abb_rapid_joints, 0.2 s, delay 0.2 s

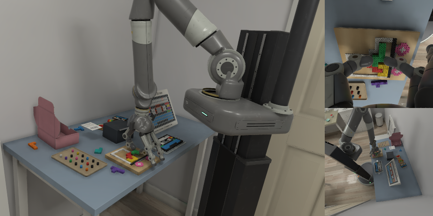R joints 29 45 -11 142 132 11 60, 282 -192 40, 0 -1 -100, -58 82 -1, 22, tips 0 -24 158, 30 111 167, 0 21 160, -30 111 168. Torso joints 856. Base. Camera 564 683 527, -37 -88 -29, -93 35 13
MoveAbsJ [29.1,45.0,-10.6,142.3,132.3,11.4,59.8], vmax, fine, tool0;
g_MoveTo 21.6;
Set_thumb [0.0,-24.4,157.8];
Set_index [30.3,111.1,167.3];
Set_middle [0.0,20.5,160.1];
Set_ring [-30.3,111.4,167.5];
Set_torso [856.2];
Set_base [0.0,0.0,0.0];

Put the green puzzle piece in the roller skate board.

MoveAbsJ [30.6,45.5,-9.5,141.7,131.6,10.7,60.2], vmax, fine, tool0;
g_MoveTo 6.7;
Set_thumb [0.0,-22.4,156.8];
Set_index [30.3,110.7,167.5];
Set_middle [0.0,18.6,158.8];
Set_ring [-30.3,111.3,167.6];
Set_base [0.1,0.0,0.0];
